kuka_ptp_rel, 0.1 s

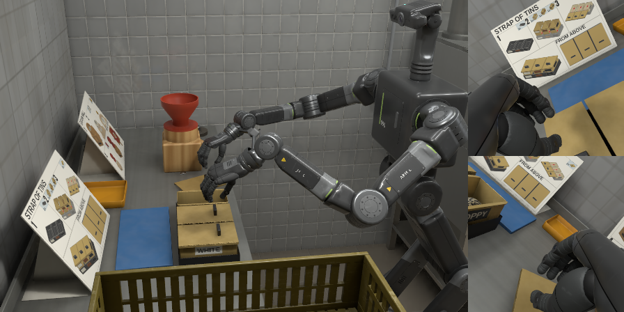R joints 47 47 -50 76 68 -32 -1, 629 -289 106, 29 19 -94, 90 30 33, 22, tips 15 28 125, 21 65 126, 4 65 125, -12 66 121, -27 68 110. L joints 53 22 -32 84 29 -73 33, 647 159 224, 19 -19 -96, -98 -2 -19, 22, tips 15 -28 125, 21 -65 125, 4 -65 125, -13 -66 121, -27 -68 109. Torso joints 380. Base. Camera 760 1405 900, -12 -91 -41, -99 13 1

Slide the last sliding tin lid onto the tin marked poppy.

R: PTP_REL {A1 -0.80, A2 0.12, A3 1.00, A4 -2.87, A5 5.39, A6 0.12, A7 -8.11}
R: GRIP(22.6)
